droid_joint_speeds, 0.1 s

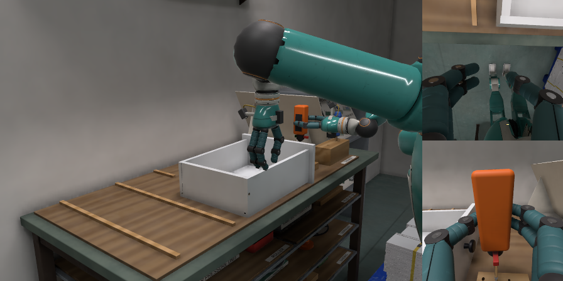R joints 99 82 -118 117 144 62 49, 615 -318 200, 100 8 -2, 8 -100 -1, 35, tips 0 -24 145, 12 28 146, -12 28 146. L joints 116 66 -91 109 -72 78 -27, 456 154 196, 1 -4 -100, -2 -100 4, 40, tips 0 29 145, 12 -27 146, -12 -28 146. Torso joints 453. Base. Camera -52 955 480, 64 -73 -24, -76 -65 -3

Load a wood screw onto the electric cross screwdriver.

[0.12, 0.12, 0.03, 0.07, 0.09, -0.13, -0.08, 0.84, 0.000, 0.000, 0.000, 0.000, 0.000, 0.000, 0.000, 0.000, 0.000, 0.00, -0.02, 0.00, -0.02, 0.00, 0.00, 0.00, 0.68, 0.000, 0.000, 0.000, 0.000, 0.000, 0.000, 0.000, 0.000, 0.000, 0.000, 0.000, 0.000, 0.00]
